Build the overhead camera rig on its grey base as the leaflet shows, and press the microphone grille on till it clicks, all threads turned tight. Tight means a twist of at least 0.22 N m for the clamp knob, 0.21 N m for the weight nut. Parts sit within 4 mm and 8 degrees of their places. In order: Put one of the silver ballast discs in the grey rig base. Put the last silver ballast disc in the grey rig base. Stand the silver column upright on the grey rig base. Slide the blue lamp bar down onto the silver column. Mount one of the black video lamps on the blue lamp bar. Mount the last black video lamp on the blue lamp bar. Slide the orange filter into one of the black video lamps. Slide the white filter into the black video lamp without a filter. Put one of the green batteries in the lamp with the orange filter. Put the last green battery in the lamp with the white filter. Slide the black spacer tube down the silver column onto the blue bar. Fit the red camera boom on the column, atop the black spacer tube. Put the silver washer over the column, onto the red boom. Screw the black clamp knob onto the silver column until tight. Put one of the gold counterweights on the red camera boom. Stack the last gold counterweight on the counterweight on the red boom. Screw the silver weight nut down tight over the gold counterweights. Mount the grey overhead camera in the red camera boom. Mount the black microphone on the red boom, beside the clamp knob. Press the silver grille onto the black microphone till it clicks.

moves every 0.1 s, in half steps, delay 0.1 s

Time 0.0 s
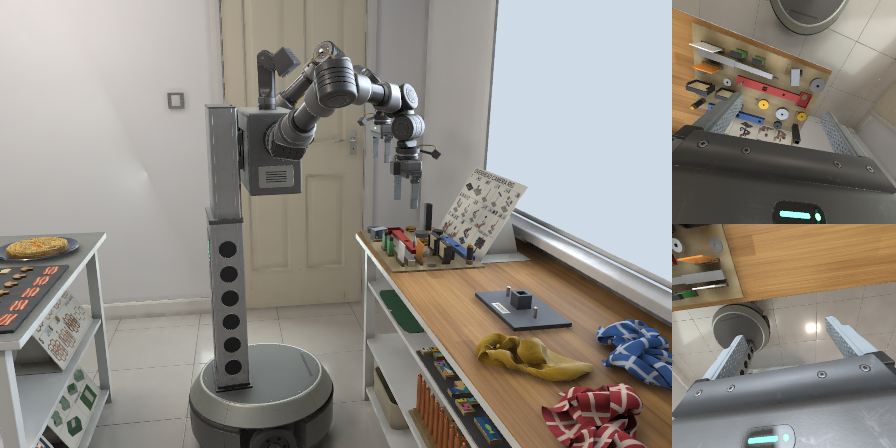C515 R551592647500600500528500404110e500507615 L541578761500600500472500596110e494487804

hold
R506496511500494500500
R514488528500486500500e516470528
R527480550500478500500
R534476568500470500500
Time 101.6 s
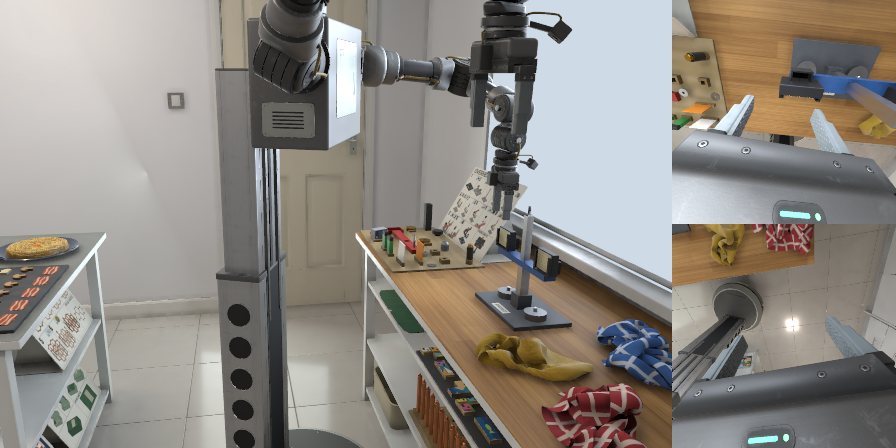C515 R563522468500600500527500404110e502434460 L615597642500600504498504400079e594502691

L448494574499542502483
L451502566499540502500
L452506563499540502493
L455512561499540502500
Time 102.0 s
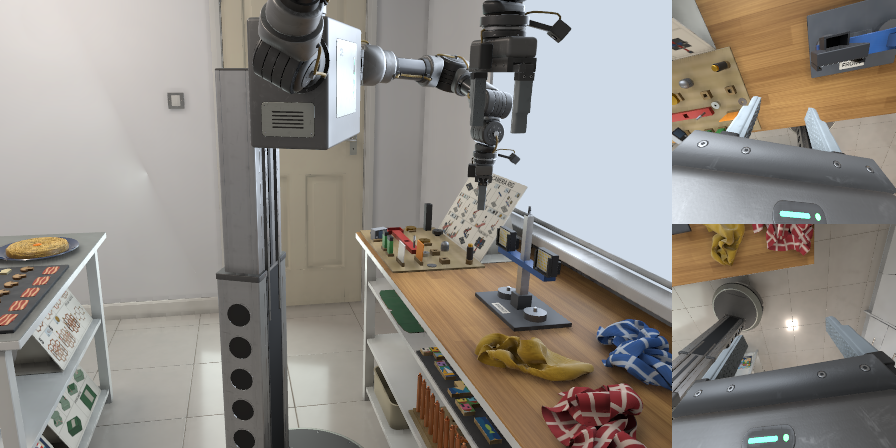C515 R563521468500600500527500404110e502434460 L605596656500600503469503405056e586501706

L455516561497540501493
L455520561497540501500
L457524558499540502492
L458526559499542502500
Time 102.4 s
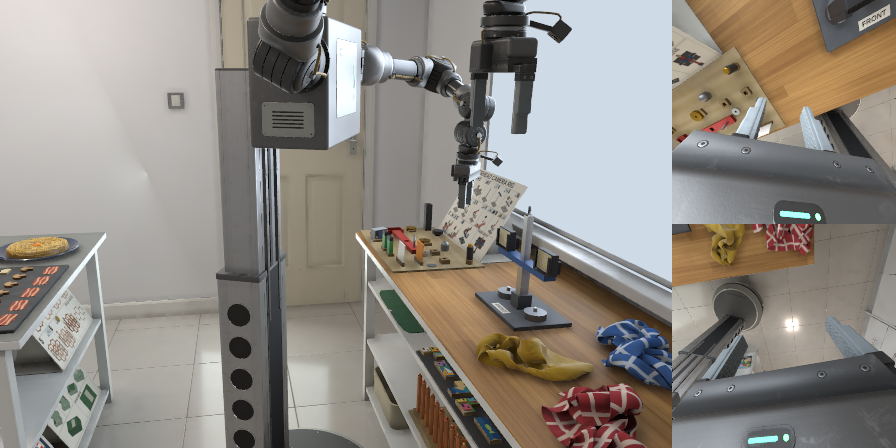C515 R563521468500600500527500404110e502434460 L596599668500600502443502418042e577502718

L460528555499542502493
L459532557497540501500e451506545
L459538557498540499491e453504541
L457542558498542499500e451506540
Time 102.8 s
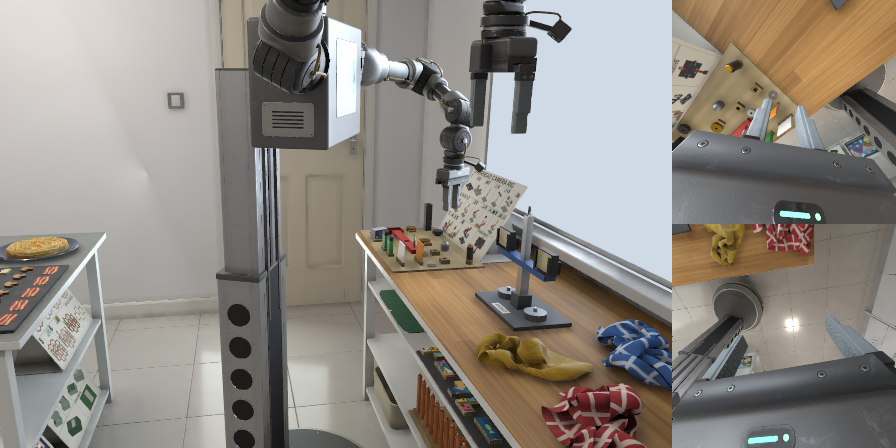C515 R563521468500600500527500404110e502434460 L589604678499600502424501435033e570503725

L457546558498542499500e450512538
L458550559498540499500e448514537
L458556560500540500500
L457564558500540500500
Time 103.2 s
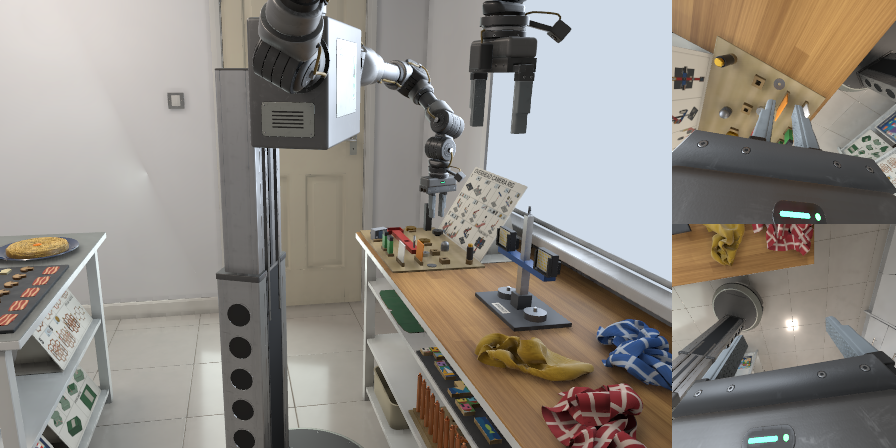C515 R563521468500600500527500404110e502434460 L580614690500600501409500459024e560505733

L460568555498536499500
L468562545498524499500
L479548530
L488532514
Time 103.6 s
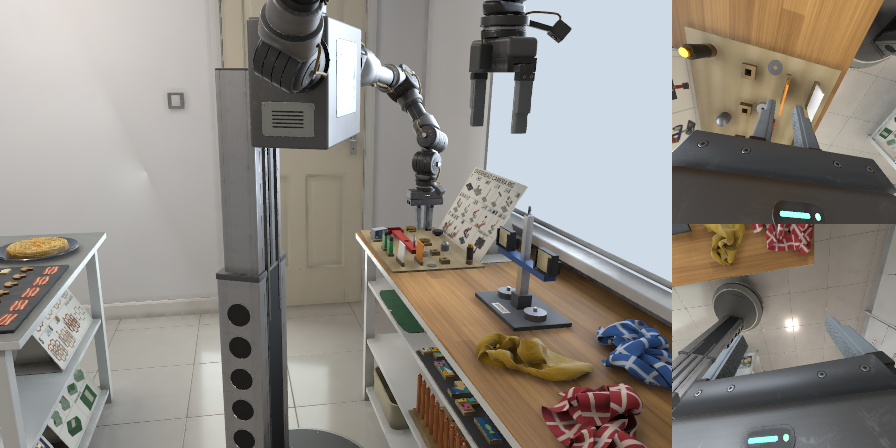C515 R563521468500600500527500404110e502434460 L572628701500600500402500482024e553510736

L493520506
L499508502500500500500
L500502500
hold
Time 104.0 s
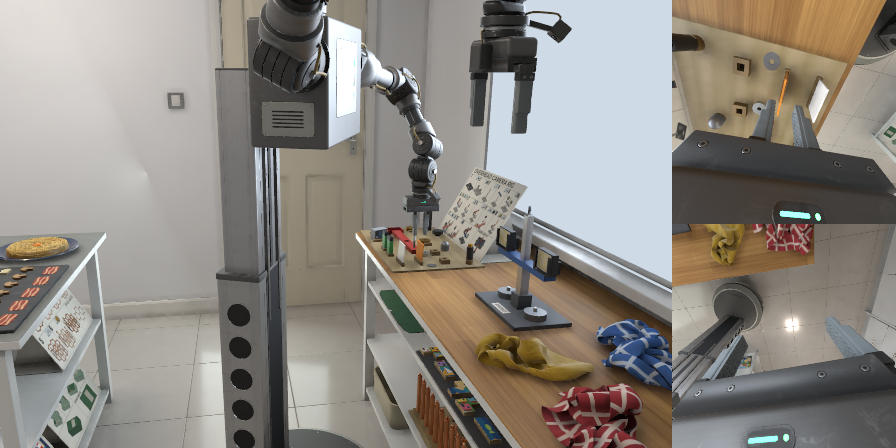C515 R563522468500600500527500404110e502434460 L571632703500600500402500482024e554511736

hold
L501524498
L503546497
L501554498
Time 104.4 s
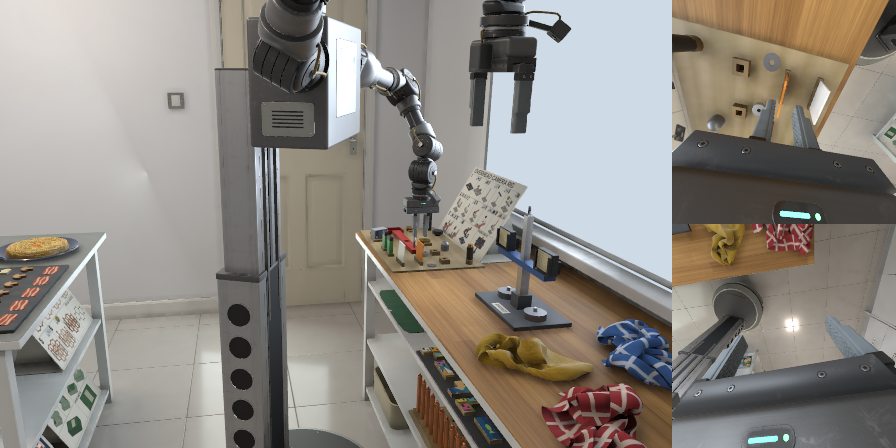C515 R562521468500600500527500404110e502434460 L571636703500600500402500482024e556514734

L501544498e509534484
L500528500
hold
hold
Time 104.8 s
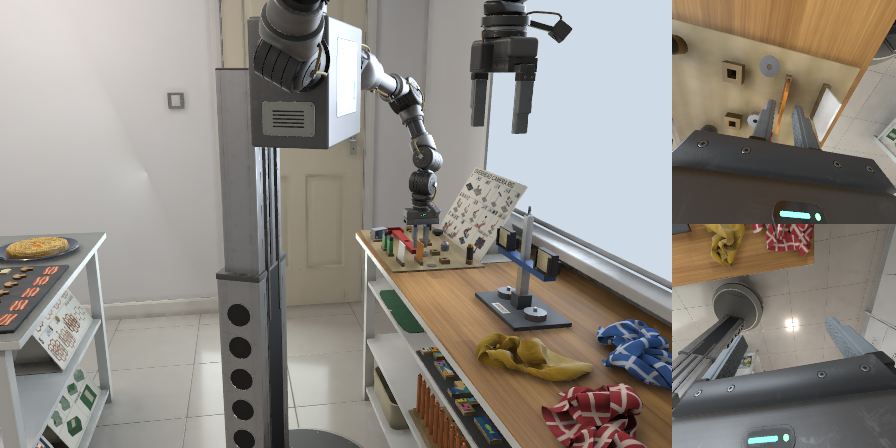C515 R563521468500600500527500404110e502434460 L571642703500600500402500482024e557519732

L497498501500500500493
hold
L500500500
hold
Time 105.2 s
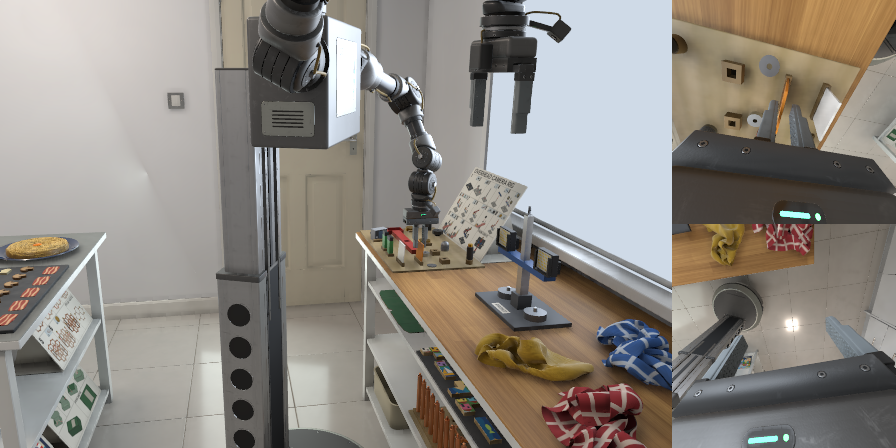C515 R563522468500600500527500404110e502434460 L571642703500600500402500482017e557519732

L500500500500500500482
hold
hold
hold
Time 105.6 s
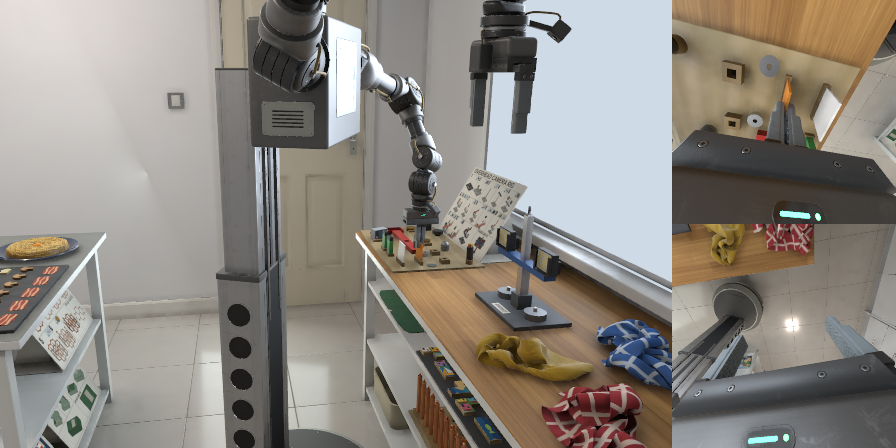C515 R563521468500600500527500404110e502434460 L571642703500600500402500482002e557519732

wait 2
L501480498
L503460497
L512440486
L522428472
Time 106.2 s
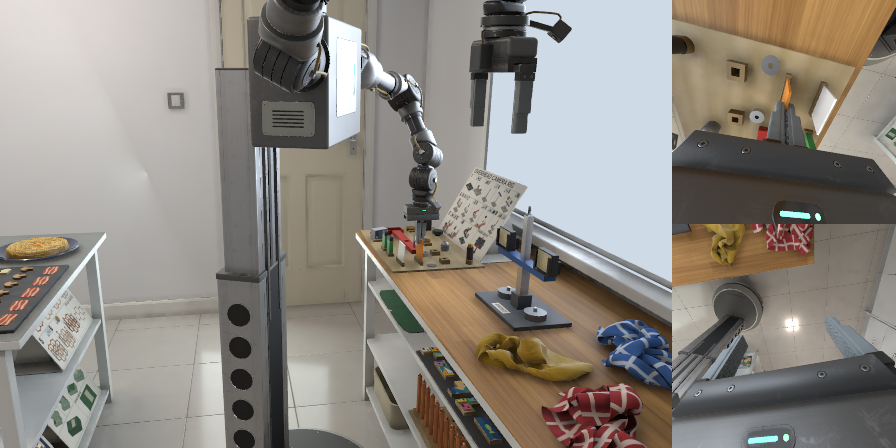C515 R563521468500600500527500404110e502434460 L572637702500600500402500482002e556517733

L532418459
L539414449
L546412441
L549416438
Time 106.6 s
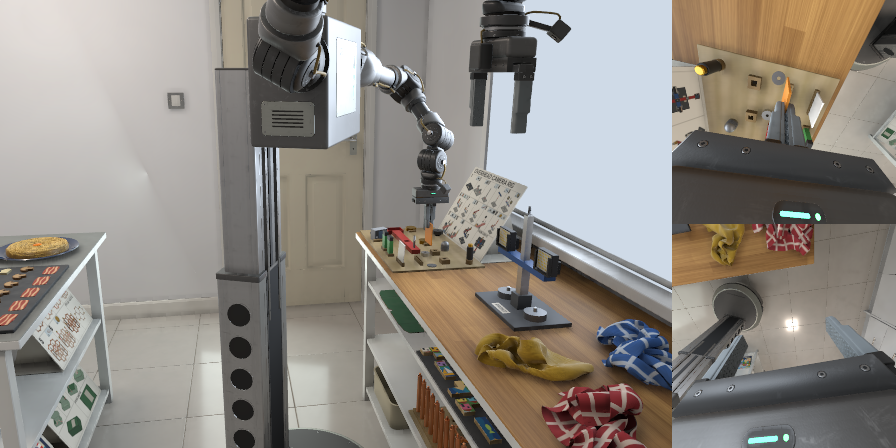C515 R563521468500600500527500404110e502434460 L578621694500600500402500482002e556510735

L552420433
L553424429e560472460
L557428426
L560432423
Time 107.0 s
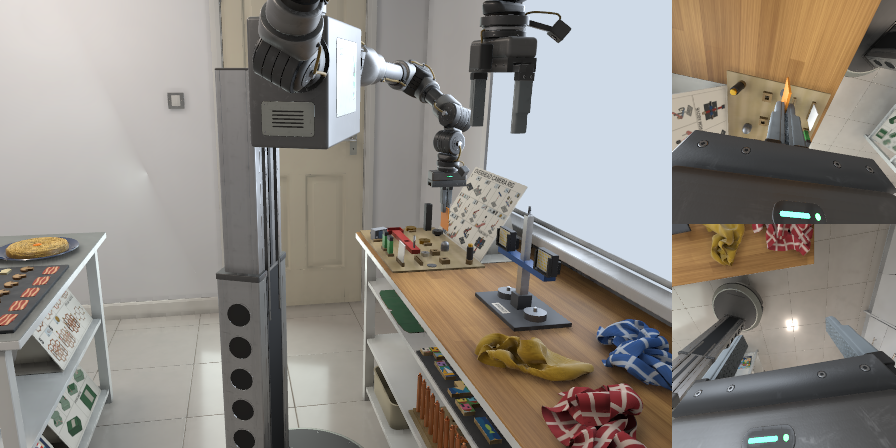C515 R563521468500600500527500404110e502434460 L589605680500600500402500482002e565505729

L561442421
L564446418
L565456417
L566462415e566468415
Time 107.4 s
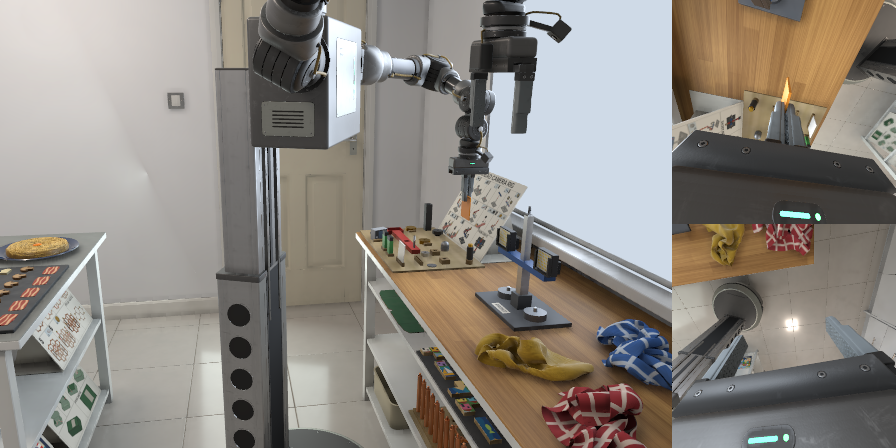C515 R563521468500600500527500404110e502434460 L603592662500600500402500482002e582499713

L563474416e563464411
L562482419e551472413
L551494435
L537500453
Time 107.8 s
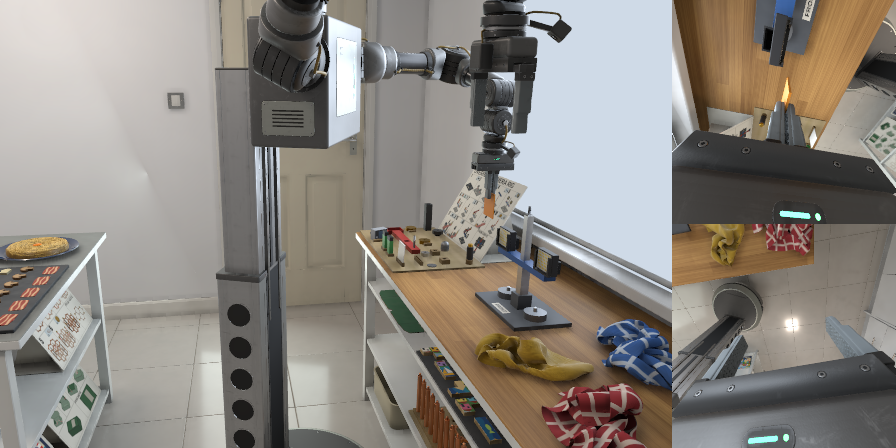C515 R563522467500600500527500404110e502433460 L615588646500600500402500482002e592494696

L520504474
L511504485
hold
L503500499
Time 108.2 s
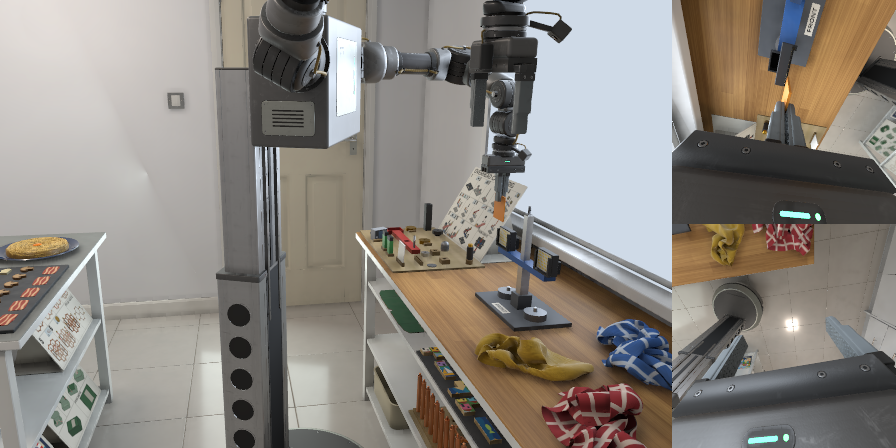C515 R563521468500600500527500404110e502434460 L618589642500600500402500482002e594495691

hold
hold
hold
L501500477
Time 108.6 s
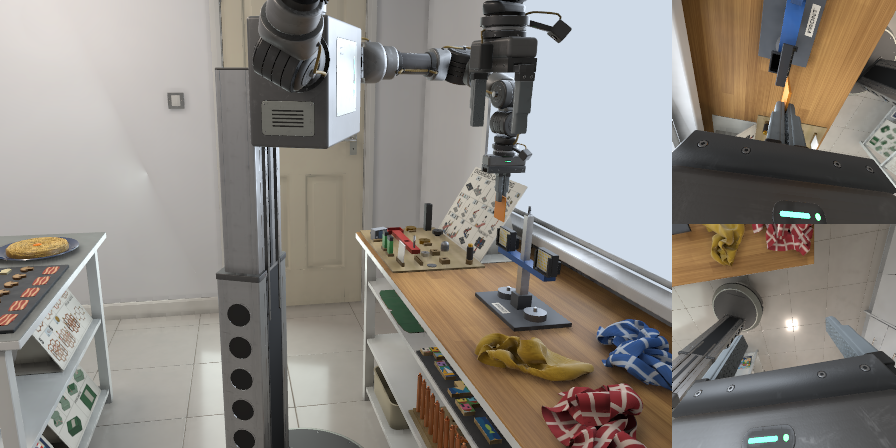C515 R563522468500600500527500404110e502434460 L618589642500600500402500482002e594495691

L504502454500498500500
L506508444
L507512453
L503514471
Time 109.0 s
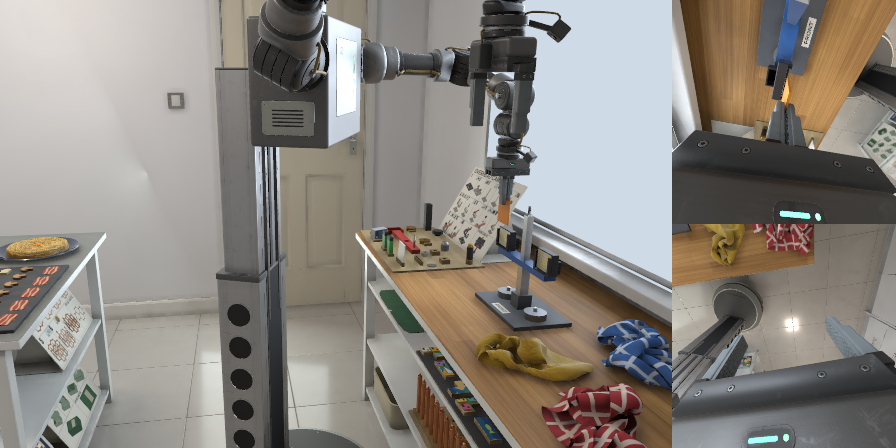C515 R563521468500600500527500404110e502434460 L619590634500600500402500481002e596496685

L501514492
L499514502
L500512504
L502510501500498500500
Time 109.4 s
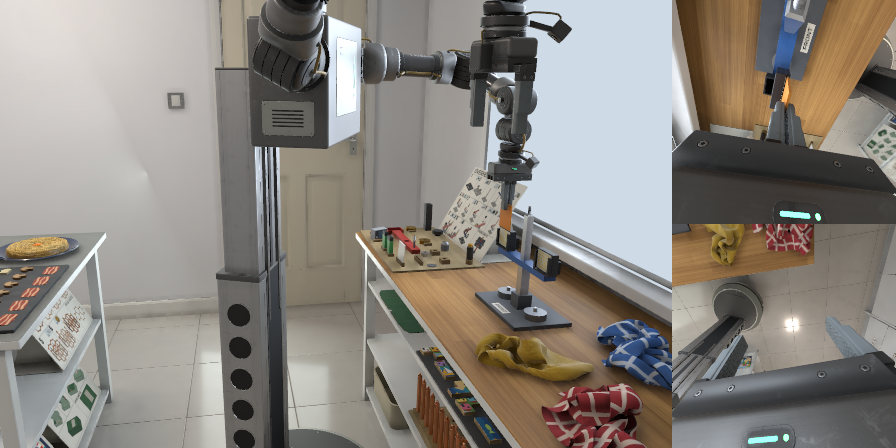C515 R563521468500600500527500404110e502434460 L620593631500600500402500481002e597498681

L504508500
L503510499
L500512500
L499516502
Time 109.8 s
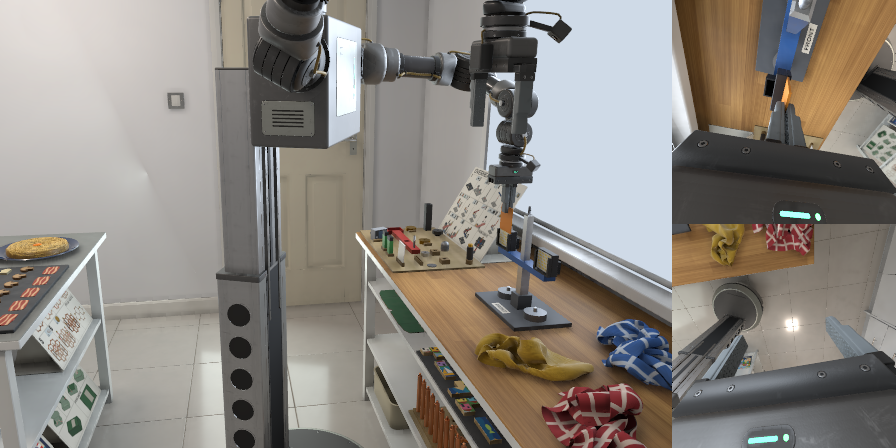C515 R563522467500600500527500404110e502434460 L620595631500600500402500481002e597499681

L499516502
hold
hold
hold
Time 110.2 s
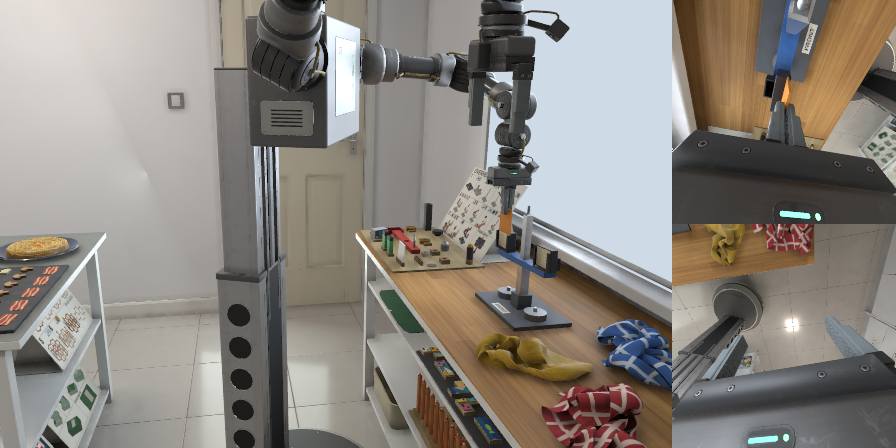C515 R562521468500600500527500404110e502434460 L620596632500600499402500481002e597500681

L500496500
L498482499
L498476499
L496478500
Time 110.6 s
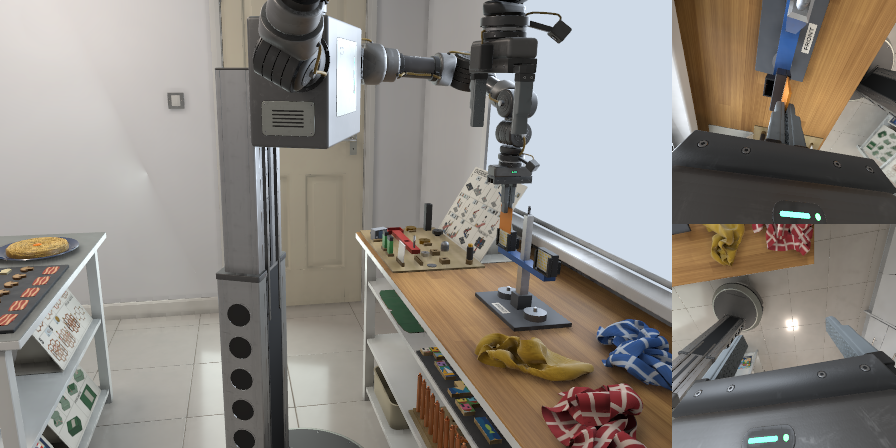C515 R563522468500600500527500404110e502434460 L620594631500600500402500481002e597499681

L496486500
hold
hold
hold
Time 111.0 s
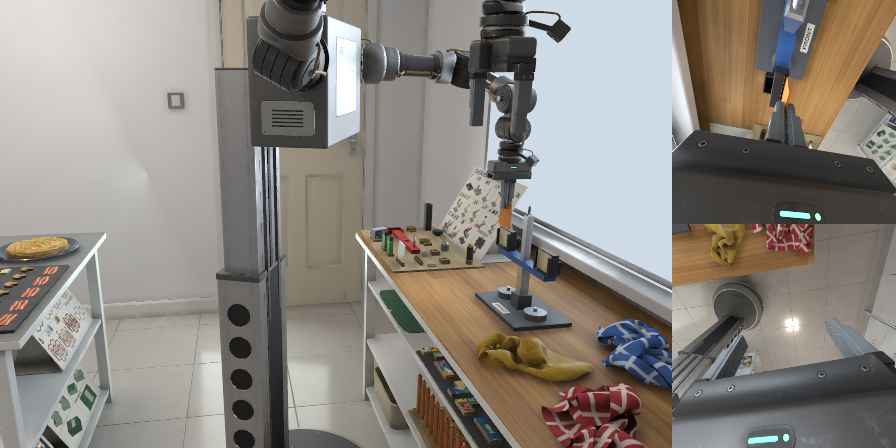C515 R562521468500600500527500404110e502434460 L619591631500600500402500481002e597497682

L504504502
L504508502
L502512501
L500510500
